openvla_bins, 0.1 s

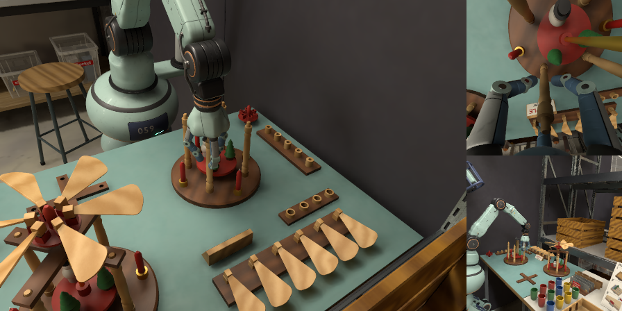R -59 6 799, -3 76 65, 98 14 -11, 27, tips 0 -21 147, 19 11 146, -19 11 147. Base. Camera 1432, 4 -78 -62

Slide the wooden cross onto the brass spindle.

128 128 128 128 128 128 47 128 128 128 128 128 128 128 128 128 128 128 128
